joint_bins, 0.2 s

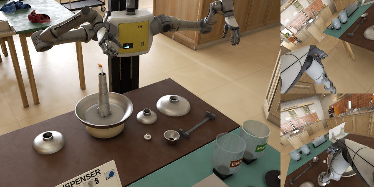R joints 50 83 -4 134 -105 82 -64, 495 -219 380, 44 65 -62, 82 -57 -2, 83, tips 11 1 134, 25 100 136, 6 101 135, -11 102 132. L joints -16 75 58 126 88 -98 21, 385 576 293, 0 0 -100, -100 0 0, 104, tips 9 10 133, 25 -112 135, 7 -113 135, -11 -113 131. Torso joints 580. Base. Camera 1854 -613 1022, -78 30 -55, 35 94 2

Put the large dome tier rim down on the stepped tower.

176 97 90 140 113 167 159 204 128 128 128 128 128 128 128 128 128 128 128 128 128 128 129 128 128 128 128 255 128 128 128 128 128 128 128 128 128 128 128 128 127 128 128 128
